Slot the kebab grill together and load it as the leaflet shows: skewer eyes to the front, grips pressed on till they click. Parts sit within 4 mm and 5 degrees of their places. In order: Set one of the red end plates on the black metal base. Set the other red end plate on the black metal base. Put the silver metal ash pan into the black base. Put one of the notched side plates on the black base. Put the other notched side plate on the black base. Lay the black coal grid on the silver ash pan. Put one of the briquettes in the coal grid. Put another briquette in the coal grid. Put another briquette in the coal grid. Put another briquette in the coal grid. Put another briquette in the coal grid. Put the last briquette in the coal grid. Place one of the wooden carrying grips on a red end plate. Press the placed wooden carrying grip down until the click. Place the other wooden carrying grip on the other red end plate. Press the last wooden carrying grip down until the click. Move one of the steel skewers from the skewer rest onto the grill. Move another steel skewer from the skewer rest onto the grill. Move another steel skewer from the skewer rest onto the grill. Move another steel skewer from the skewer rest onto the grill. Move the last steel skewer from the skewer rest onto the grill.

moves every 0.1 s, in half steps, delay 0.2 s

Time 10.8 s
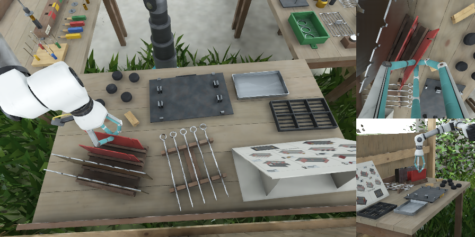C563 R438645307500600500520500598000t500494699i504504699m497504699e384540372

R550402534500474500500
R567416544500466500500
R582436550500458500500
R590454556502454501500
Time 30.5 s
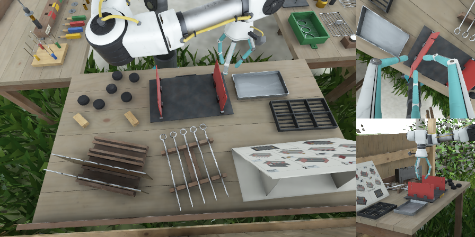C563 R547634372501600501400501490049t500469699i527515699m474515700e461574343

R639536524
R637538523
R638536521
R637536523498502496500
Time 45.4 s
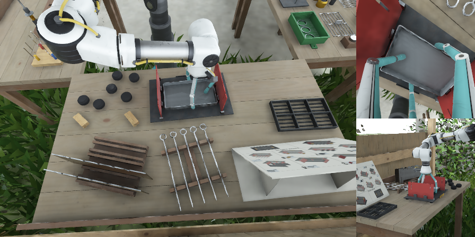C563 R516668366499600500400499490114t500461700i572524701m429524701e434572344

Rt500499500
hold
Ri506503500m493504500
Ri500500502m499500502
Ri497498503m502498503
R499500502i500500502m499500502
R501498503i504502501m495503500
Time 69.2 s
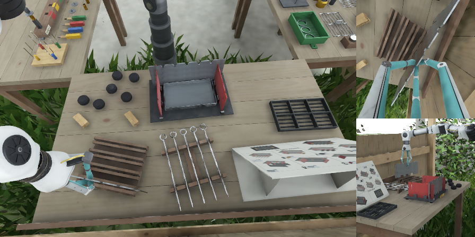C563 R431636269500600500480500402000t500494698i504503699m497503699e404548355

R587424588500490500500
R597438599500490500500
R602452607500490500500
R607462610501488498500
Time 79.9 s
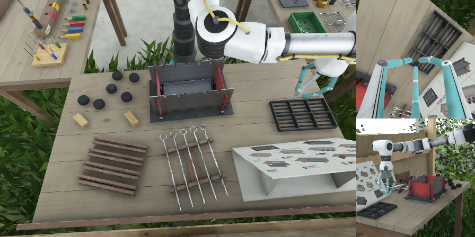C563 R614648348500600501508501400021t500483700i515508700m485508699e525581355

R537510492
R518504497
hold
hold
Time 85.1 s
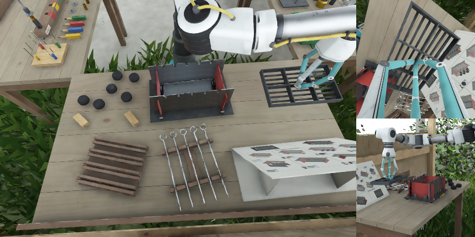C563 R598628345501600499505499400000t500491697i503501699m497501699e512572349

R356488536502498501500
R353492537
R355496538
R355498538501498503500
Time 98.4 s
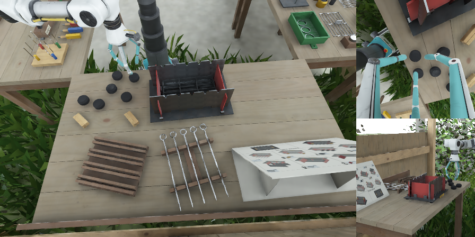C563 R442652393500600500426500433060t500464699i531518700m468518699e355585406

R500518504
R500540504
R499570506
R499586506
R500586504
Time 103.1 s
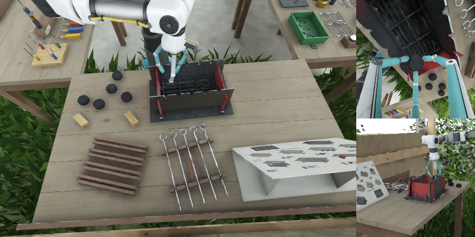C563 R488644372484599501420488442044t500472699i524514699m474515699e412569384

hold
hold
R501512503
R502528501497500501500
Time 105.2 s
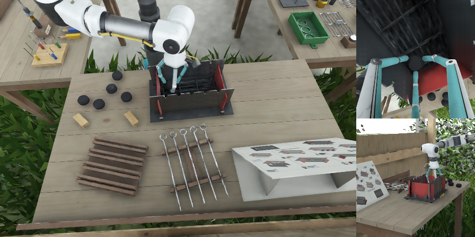C563 R488660372484599500420487442047t500470699i524515699m472516700e413576385

R501460503i503502500m500501500
R499436502t500499500i502501500
R496416502t500499500
R485406503500496500500t500499500
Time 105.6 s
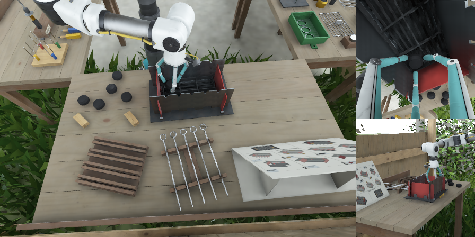C563 R488657372484599500420487442053t500468699i528517700m471517700e412575385

R469404501501490498500m499500500
R448416497502482497500
R427430494501474494500
R405450493500468493500
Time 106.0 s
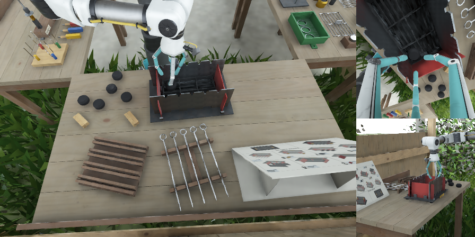C563 R487644372485599500421488440054t500467699i529517700m471517699e409569384

R386466489501462491500
R373482488502458489500
R366494486503454490500
R365506488503454490500
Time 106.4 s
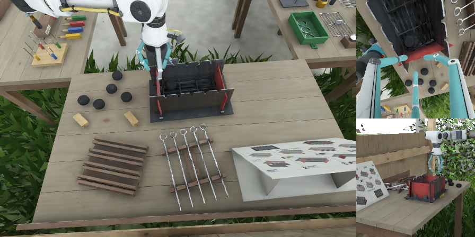C563 R474635370489599498430491429055t500467699i529517700m471517699e394564385

R367518489503454490500
R379532489505458491500
R392546490504462493500
R415562491503470495500
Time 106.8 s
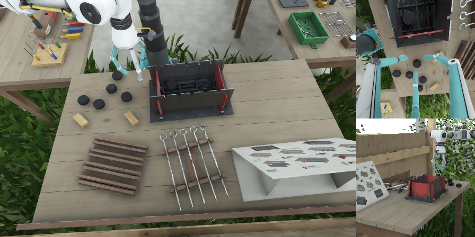C563 R453635367495600498450495414055t500467699i529517700m470517699e371564392

R439570494502478497500
R462568498502486497500
R479558499501492498500
R492538502
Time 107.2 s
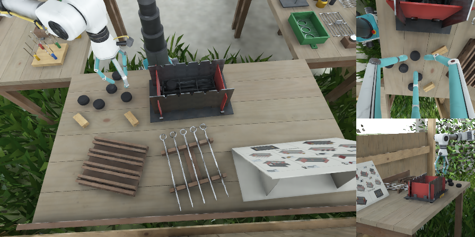C563 R438644365499600499466499406055t500467699i529517700m470517699e357566399

R496520502
hold
hold
hold
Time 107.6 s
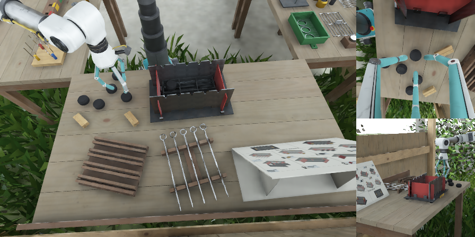C563 R435652365500600500469500405055t500467699i529517700m470517699e355569401

R502520501t500497500i502501500m498501500
R503542502
R502572504i502501500
R502588504
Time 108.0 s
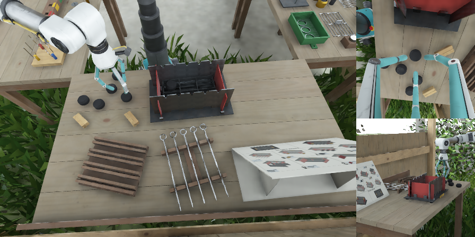C563 R435653365500600500469500405057t500465699i530518700m470518699e355569401

R501586503e510526499
R501572503
R501546503
hold
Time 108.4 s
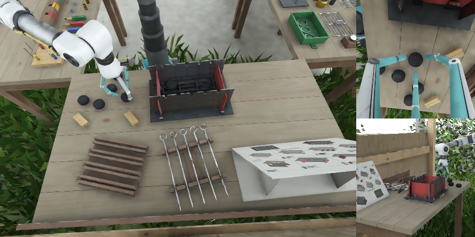C563 R436666365500600500469500405059t500464699i531518700m469518699e356574401

R501506503500500500500
hold
hold
hold
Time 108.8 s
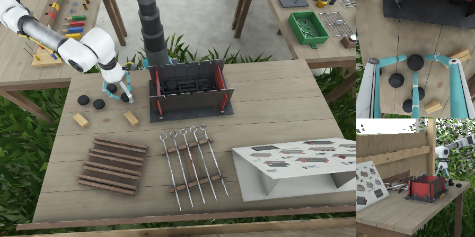C563 R435671365500600500469500405059t500464699i531518700m469518699e357575401

Rt500504500i496497500m504497500
hold
Rt500504500i496497500m504497500
Rt500504500i495497500m504498500
Rt500504500m504498500
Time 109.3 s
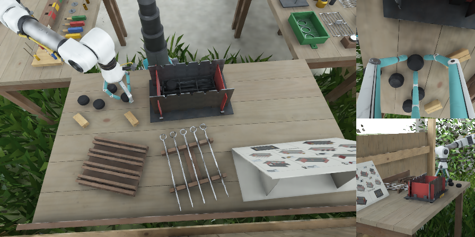C563 R435671365500600500469500405052t500467699i528516700m472516699e357575401

Rt500504500i499500500m501500500
Rt500504499i494497498m506497498
Rt500509498i487492496m513492496
Rt500513496i481488494m519489494
Ri482489495m518490495
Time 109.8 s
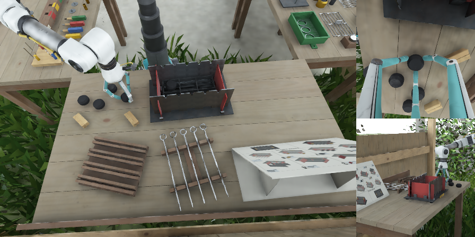C563 R436671365500600500469500405046t500471699i525515699m475515699e357575401

R501488503m517490495
R501472503
R505446503
R511420502499498502500
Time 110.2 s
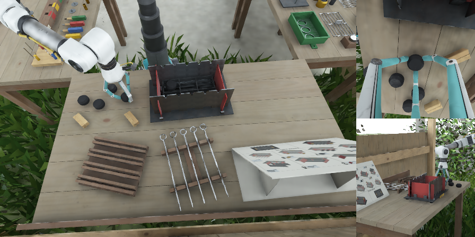C563 R435670365500600500469500405044t500471699i524514699m475515699e357575401

R527400497501494503500
R548388493500490504500
R572390489501486505500
R592394485500482507500
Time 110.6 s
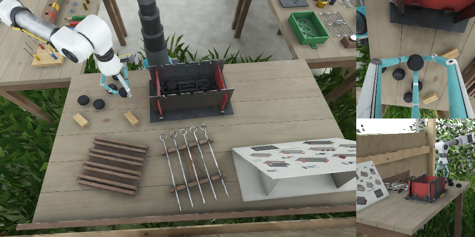C563 R437659365499600500471500404044t500471699i524514699m475515699e357572400

R610406483501478510500
R622416481500474512500
R630428481500472512500
R637438481498472511500
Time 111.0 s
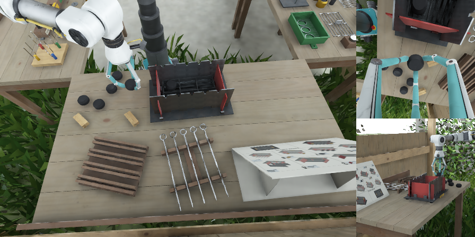C563 R451643362496600500480499402044t500471699i524514699m475515699e368567393

R634454481498472511500
R630474481497472510500
R614500484497476510500
R599526486498480508500
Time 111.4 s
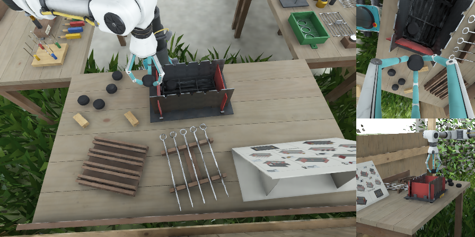C563 R471634359490599499495499400044t500471699i524514699m475515699e391563385

R576552489499484506500
R557578494498488503500
R539588497
R522586499497494501500
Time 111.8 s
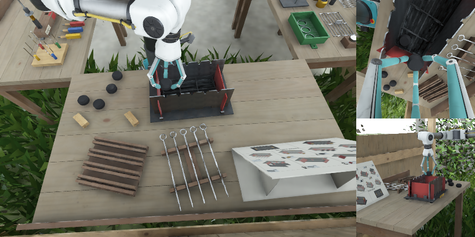C563 R486638356485599497506498400044t500471699i524514699m475515699e410563383

R512574503
R504560500
R502552504
R501546503
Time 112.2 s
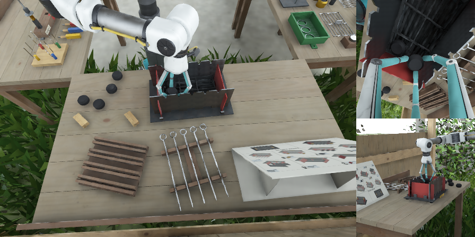C563 R490652355484599496510498400044t500471699i524514699m475515699e416569384

R501536503i482490494m516489495
R501522503
hold
hold
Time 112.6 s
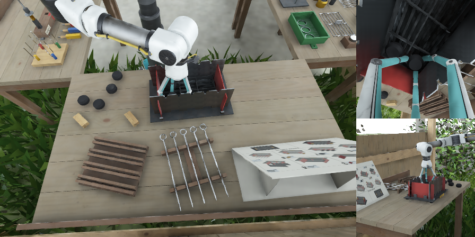C563 R490659355485599496510497401044t500471699i524514699m475514699e417573385

hold
Rt500509498i487492496m513492496
R501496503t500503499i496497499m505497499
Rt500499500i501500500m499500500
R501494503t500499500i501501500m499501500
R501492503t500498500i501501500m499501500
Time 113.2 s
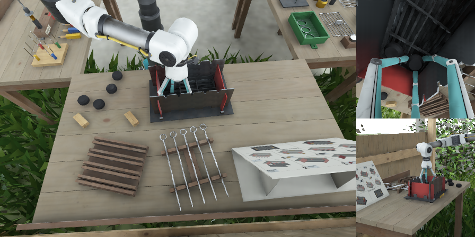C563 R490660355485599496510497401045t500471699i524514699m474514699e417574385

R501486503t500497500i501501500m498501500
R501474503i501500500
R501458503i502501500
R499432502t500499501i503501500m499501500
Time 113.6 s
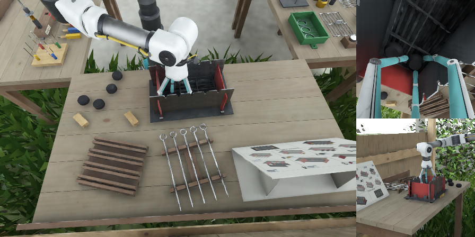C563 R490659355485599496510497401049t500469698i526516699m472515699e417574385

R494412503500502500500
R479400504500504500500
R462400505501508498500
R436412506501512498500
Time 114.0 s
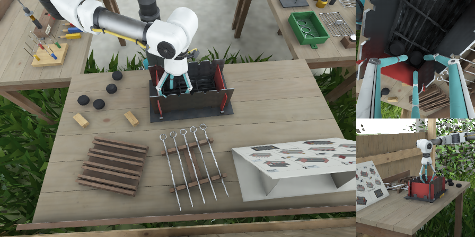C563 R490651355485599496510497401054t500467699i529517699m471516699e416569384

R414428508502516497500
R390450509502520497500
R371468510500524496500
R360486513500526496500
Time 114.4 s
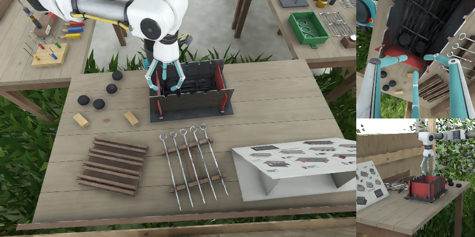C563 R482637356486599497504497400054t500467699i529517699m471517699e406563383

R356500513501526494500
R356514513501526494500
R356522513501526494500
R357526514500526496500
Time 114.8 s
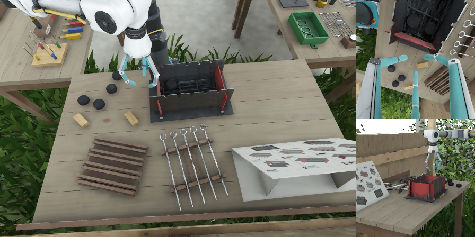C563 R461634357489599498491497400054t500467699i529517699m471517699e385562387

R358530512500526496500
R360532513500526496500e378500572
R360536513500526496500
R359536515500526496500
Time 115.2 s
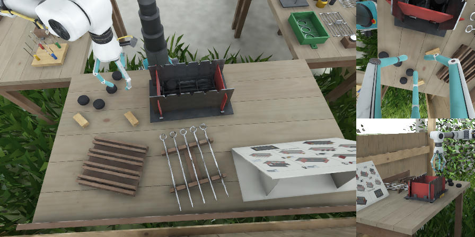C563 R439638358492600500477498403054t500467699i529517699m471517699e363564395

R358536512499526495500
R358536512499526495500
R360534513499526495500
R367532512499526495500
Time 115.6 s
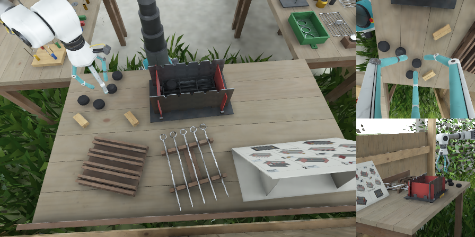C563 R417644360495600501464499407054t500467699i529517699m471517699e346564407

R379528512499524495500
R402524509498518496500
R426518507498514499500
R455510506498508499500
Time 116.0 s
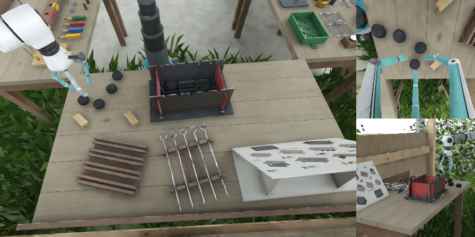C563 R396649361499600501451500413054t500467699i529517699m471517699e333562421

hold
hold
hold
hold
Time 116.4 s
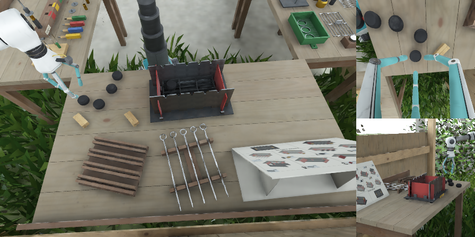C563 R386652362500600500446500416054t500467699i529517699m471517699e328561428

R501518503t500497500i502501500m498502500
R501542503
R501572503i502501500
R501588503
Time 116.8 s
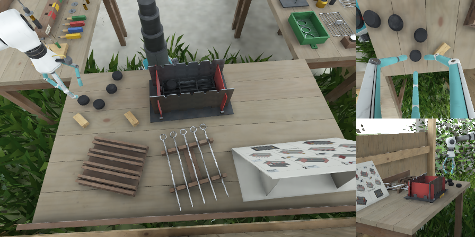C563 R386653362500600500446500416057t500465699i530518699m470518699e328561428

R500586504
R500570504500500500500
R501544503
hold
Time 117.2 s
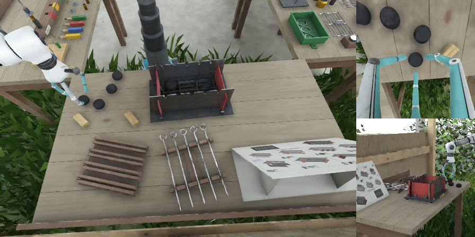C563 R386666362500600500446500416059t500464699i531518699m469518699e330564426

hold
hold
hold
Rt500503500i498499500m502499500
